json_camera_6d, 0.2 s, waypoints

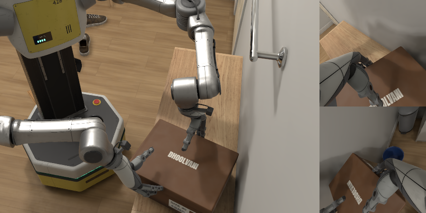R -15 198 1101, 69 -9 72, 14 99 -1, 104, tips 9 -10 133, 25 112 135, 7 114 135, -11 113 131. L 116 120 1191, -11 93 34, -47 26 -85, 104, tips 9 10 133, 25 -113 135, 7 -114 135, -12 -114 131. Camera 1126, 2 -66 -75
{"right": {"position": [-0.015, 0.198, 1.101], "rotation": [0.711, -0.107, -0.695, 0.142, 0.990, -0.007], "gripper": 0.104, "thumb": [0.009, -0.010, 0.133], "index": [0.025, 0.112, 0.135], "middle": [0.007, 0.114, 0.135], "ring": [-0.011, 0.113, 0.131]}, "left": {"position": [0.116, 0.120, 1.191], "rotation": [0.878, 0.254, -0.406, -0.466, 0.256, -0.847], "gripper": 0.104, "thumb": [0.009, 0.010, 0.133], "index": [0.025, -0.113, 0.135], "middle": [0.007, -0.114, 0.135], "ring": [-0.012, -0.114, 0.131]}}

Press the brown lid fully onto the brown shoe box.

{"right": {"position": [-0.011, 0.196, 1.113], "rotation": [0.713, -0.113, -0.692, 0.168, 0.986, 0.012], "gripper": 0.092, "thumb": [0.009, -0.010, 0.133], "index": [0.025, 0.098, 0.138], "middle": [0.006, 0.110, 0.136], "ring": [-0.011, 0.113, 0.131]}, "left": {"position": [0.112, 0.127, 1.193], "rotation": [0.876, 0.260, -0.406, -0.466, 0.241, -0.851], "gripper": 0.092, "thumb": [0.009, 0.010, 0.133], "index": [0.024, -0.104, 0.137], "middle": [0.006, -0.101, 0.136], "ring": [-0.012, -0.113, 0.131]}}
